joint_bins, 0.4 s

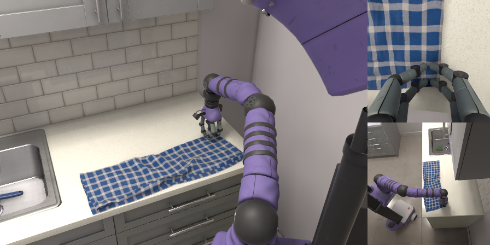R joints 97 68 50 55 -47 74 -8, 206 -636 931, 0 0 -100, 67 -75 0, 4, tips 18 -10 146, 18 10 147, -18 10 146, -18 -10 147. Torso joints 583. Camera 168 629 1860, 10 -82 -57, -99 -12 0

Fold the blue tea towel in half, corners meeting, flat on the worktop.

127 131 127 125 128 128 126 8 128 128 128 128 128 128 128 128 128 128 128 128 128
